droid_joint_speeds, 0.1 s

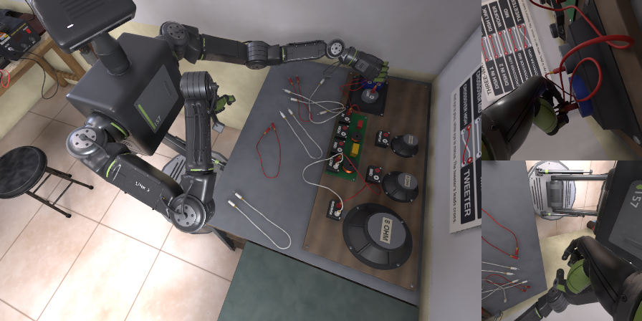R joints 79 12 -56 123 97 -93 -115, 292 85 218, 32 76 -57, -68 -23 -70, 10, tips 17 29 106, 18 65 107, 6 44 74, -10 40 66, -21 39 60. L joints 57 32 -13 38 71 -28 -118, 760 506 92, 74 55 -39, -62 78 -7, 0, tips 17 -35 107, 19 -55 108, 6 -45 64, -10 -43 57, -22 -42 52. Torso joints 302. Base. Camera 567 -359 807, -24 40 -88, 93 36 -9

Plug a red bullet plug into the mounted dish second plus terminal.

[0.00, 0.00, 0.00, -0.01, 0.00, 0.00, -0.01, 0.89, 0.000, 0.000, 0.000, 0.000, 0.000, 0.000, 0.000, 0.000, 0.000, 0.000, 0.000, 0.000, 0.000, 0.000, 0.000, -0.01, -0.02, 0.03, -0.05, 0.06, 0.02, -0.10, 0.99, 0.000, 0.000, 0.000, 0.000, 0.000, 0.000, 0.000, 0.000, 0.000, 0.000, 0.000, 0.000, 0.000, 0.000, 0.000, 0.000, 0.000, 0.000, 0.00]
